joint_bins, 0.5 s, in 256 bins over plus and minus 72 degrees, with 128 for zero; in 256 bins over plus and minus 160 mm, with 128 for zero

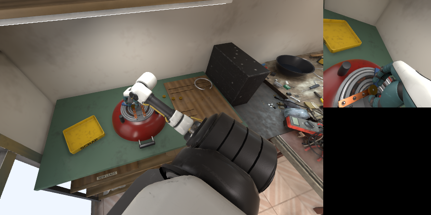R joints 8 30 109 33 -77 0, 475 -342 151, 0 0 -100, 98 18 0, 29, tips 15 25 124, 23 69 125, 6 68 125, -10 40 62, -22 39 57. Torso joints 455. Base. Head -51 51. Camera 38 -65 732, 40 -49 -78, -78 -63 0

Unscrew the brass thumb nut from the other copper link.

140 91 112 42 106 199 74 128 128 128 128 128 128 128 128 128 128 128 130 128 128 128 128 128 128 128 128 128
